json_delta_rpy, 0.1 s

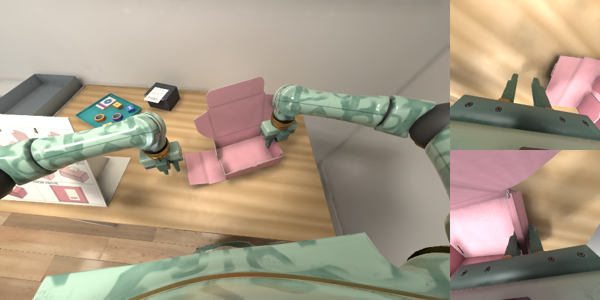R 488 -225 50, 1 0 -100, 18 -98 0, 16. L 422 153 47, -1 0 -100, 18 -98 0, 30. Base. Head -6 57. Camera 167 -7 527, 55 -6 -83, -11 -99 0

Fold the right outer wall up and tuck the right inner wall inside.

{"right": {"position": {"x": 0.7, "y": 0.2, "z": 13.7}, "grip": 0.14}}
